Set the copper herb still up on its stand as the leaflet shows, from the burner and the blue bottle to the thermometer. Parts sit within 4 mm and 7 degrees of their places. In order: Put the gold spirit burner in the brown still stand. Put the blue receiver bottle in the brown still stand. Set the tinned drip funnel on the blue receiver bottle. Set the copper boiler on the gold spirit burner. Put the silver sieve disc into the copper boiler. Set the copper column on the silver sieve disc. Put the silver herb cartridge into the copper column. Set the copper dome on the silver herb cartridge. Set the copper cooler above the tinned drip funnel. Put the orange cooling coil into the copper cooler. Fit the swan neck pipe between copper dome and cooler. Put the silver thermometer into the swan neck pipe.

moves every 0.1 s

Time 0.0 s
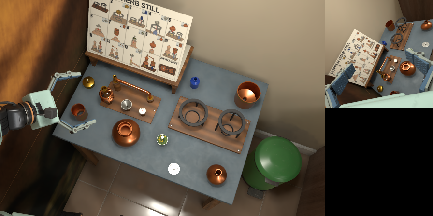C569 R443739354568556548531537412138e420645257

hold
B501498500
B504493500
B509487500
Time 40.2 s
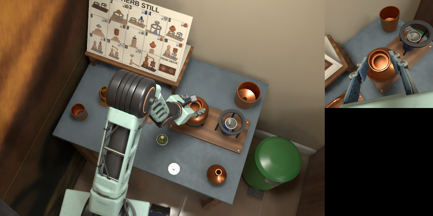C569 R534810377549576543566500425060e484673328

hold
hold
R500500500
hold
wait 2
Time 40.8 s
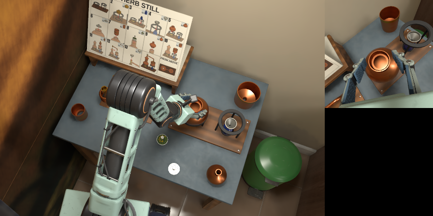C569 R534810377549576543566500425077e484673328

R498495499
R496489496500501500500
R490487489500504499500
R483490483501506499492
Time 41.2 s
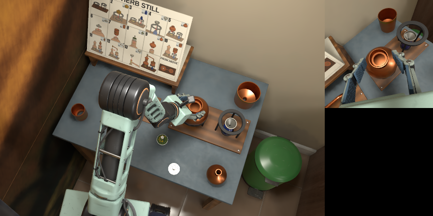C569 R532806375550576542564500423077e481669325

R475500476501509499500
R472511469500511498485
R471519465500512498500
R473522463500512498492
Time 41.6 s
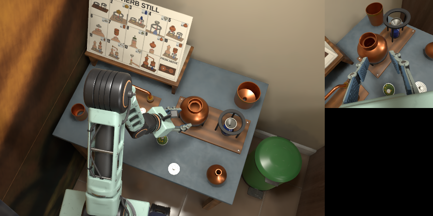C569 R519811360558574534550500413061e472671329

R477524461500513498500e480524523
R481524459500512498491e482527524
R485523458500512498500e486529523
R489523457500512499491e490531522
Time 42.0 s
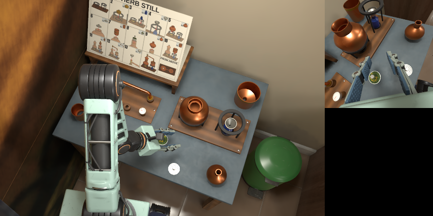C569 R511822342566572523533500406046e465683339

R492523457501512499500
R493523458501512499496
R495524462500511499500
R498524469500510499500
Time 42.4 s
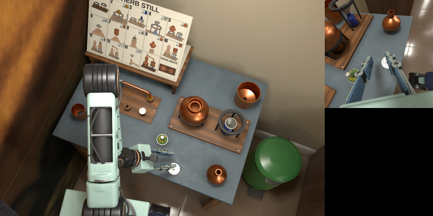C569 R508831326569571513518501402038e462699348

R501520482500507499500
R503514492499504500500
R502506497499502500500
R501502499
